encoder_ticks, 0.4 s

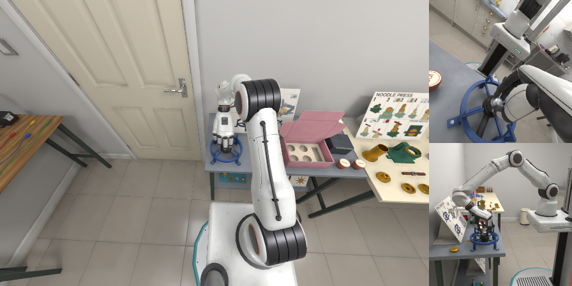R joints -13 47 80 -30 112 153, 537 112 100, -5 -2 -100, -100 -3 5, 22, tips 21 42 177, 33 85 178, 9 86 178, -14 57 94, -30 55 84. Torso joints 573. Base. Camera 16 161 829, 58 3 -81, 5 -100 0
1901,2587,2960,1703,3324,3789,22,21,42,177,33,85,178,9,86,178,-14,57,94,-30,55,84,573,0,0,2048

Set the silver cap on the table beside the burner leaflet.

1958,2573,2987,1840,3264,3939,16,22,46,176,33,77,178,9,84,178,-14,57,94,-30,56,84,573,0,0,2048
